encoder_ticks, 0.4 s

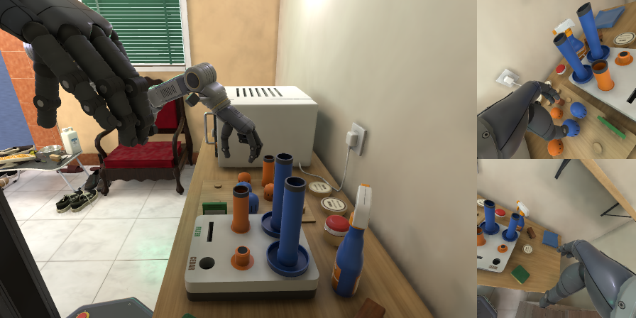R joints 85 104 -35 137 104 -110 81, 290 -270 413, 0 0 -100, 90 -44 0, 96, tips 15 -12 123, 21 106 124, 4 106 125, -13 107 122, -28 104 102. L joints 42 51 -71 101 44 -74 12, 516 102 189, 1 0 -100, -85 52 -1, 57, tips 15 -11 124, 24 -83 125, 6 -83 126, -10 -40 66, -21 -39 59. Torso joints 568. Base. Camera 384 -543 488, 18 89 -43, 98 -20 0
3020,3231,1655,3605,3231,791,2971,96,15,-12,123,21,106,124,4,106,125,-13,107,122,-28,104,102,2531,2632,1238,3193,2551,1202,2188,57,15,-11,124,24,-83,125,6,-83,126,-10,-40,66,-21,-39,59,568,0,0,2048

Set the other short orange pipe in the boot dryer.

3020,3230,1653,3606,3230,791,2971,96,15,-12,123,21,106,124,4,106,125,-13,107,122,-28,104,102,2555,2679,1277,3018,2647,1274,2039,57,15,-11,124,24,-83,125,6,-83,126,-10,-40,65,-21,-39,60,568,0,0,2048
